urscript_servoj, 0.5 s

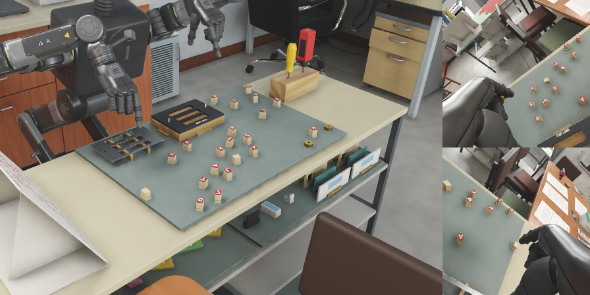R joints 130 58 -88 115 81 -85 57, 523 -236 173, 0 0 -100, 100 0 0, 72, tips 15 -12 123, 15 105 124, 6 43 75, -10 40 68, -21 38 63. L joints 139 27 -81 100 89 -98 73, 498 60 278, 0 0 -100, -100 0 0, 71, tips 15 12 123, 15 -104 124, 6 -44 75, -10 -41 66, -21 -39 60. Torso joints 124. Base. Camera 1498 -897 793, -59 62 -52, 70 71 4
servoj([2.2610, 1.0185, -1.5308, 2.0102, 1.4054, -1.4906, 0.9964]) # right
rq_move(65) # right
set_thumb([0.015, -0.012, 0.123]) # right
set_index([0.015, 0.105, 0.124]) # right
set_middle([0.006, 0.043, 0.075]) # right
set_ring([-0.010, 0.040, 0.068]) # right
set_little([-0.021, 0.038, 0.063]) # right
servoj([2.4328, 0.4764, -1.4157, 1.7510, 1.5534, -1.7101, 1.2703]) # left
rq_move(66) # left
set_thumb([0.015, 0.012, 0.123]) # left
set_index([0.015, -0.104, 0.124]) # left
set_middle([0.006, -0.044, 0.075]) # left
set_ring([-0.010, -0.041, 0.066]) # left
set_little([-0.021, -0.039, 0.060]) # left
set_torso([0.124])
set_base([0.000, 0.000, 0.0000])

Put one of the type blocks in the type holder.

servoj([2.2465, 0.9883, -1.5367, 1.9872, 1.3886, -1.4817, 1.0091]) # right
rq_move(94) # right
set_thumb([0.015, -0.005, 0.125]) # right
set_index([0.015, 0.092, 0.126]) # right
set_ring([-0.010, 0.040, 0.066]) # right
set_little([-0.021, 0.039, 0.060]) # right
servoj([2.4383, 0.4828, -1.4424, 1.7766, 1.5397, -1.7510, 1.3630]) # left
rq_move(89) # left
set_thumb([0.015, 0.005, 0.124]) # left
set_index([0.015, -0.096, 0.125]) # left
set_middle([0.006, -0.044, 0.074]) # left
set_ring([-0.010, -0.041, 0.067]) # left
set_base([0.000, 0.000, -0.0001])
